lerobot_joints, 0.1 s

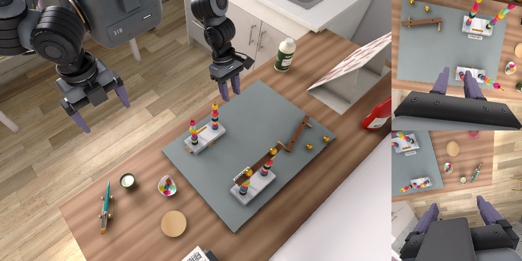R joints 148 -6 142 69 84 66 -128, 530 -313 432, 0 0 -100, 0 -100 0, 94. L joints 121 16 -112 93 -70 12 -16, 568 63 236, 32 -2 -95, -4 -100 1, 37. Torso joints 650. Base. Camera 949 -357 894, -45 31 -84, 64 77 -6
{"right_j1.pos": 148.2, "right_j2.pos": -6.2, "right_j3.pos": 142.0, "right_j4.pos": 69.4, "right_j5.pos": 84.2, "right_j6.pos": 66.5, "right_j7.pos": -127.7, "right_grip.pos": 100, "left_j1.pos": 121.5, "left_j2.pos": 16.3, "left_j3.pos": -111.7, "left_j4.pos": 92.8, "left_j5.pos": -70.2, "left_j6.pos": 11.8, "left_j7.pos": -15.9, "left_grip.pos": 39, "t1.pos": 649.9, "forward.pos": 0.0, "left.pos": 0.0, "turn_left.pos": 0.0}

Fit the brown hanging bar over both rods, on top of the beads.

{"right_j1.pos": 148.2, "right_j2.pos": -6.1, "right_j3.pos": 142.2, "right_j4.pos": 69.3, "right_j5.pos": 84.2, "right_j6.pos": 66.6, "right_j7.pos": -127.6, "right_grip.pos": 100, "left_j1.pos": 121.2, "left_j2.pos": 12.0, "left_j3.pos": -118.6, "left_j4.pos": 80.3, "left_j5.pos": -71.9, "left_j6.pos": 21.9, "left_j7.pos": -7.9, "left_grip.pos": 39, "t1.pos": 649.4, "forward.pos": 0.0, "left.pos": 0.1, "turn_left.pos": 0.0}
